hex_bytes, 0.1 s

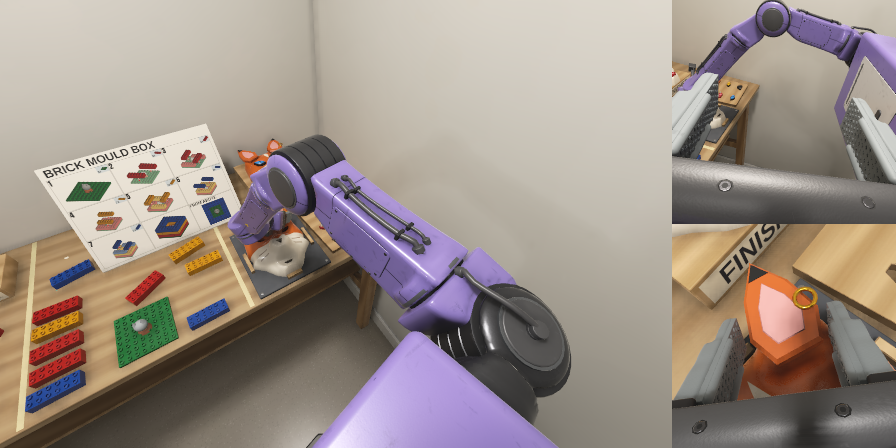R -180 636 612, 12 63 77, 99 0 -16, 63. L -381 193 -61, 71 7 70, 70 1 -71, 94. Base. Head -45 48. Camera 701, 0 74 67, 100 0 0

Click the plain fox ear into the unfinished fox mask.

86C80D7BC8188047E8397800800800800800800000800800800800800
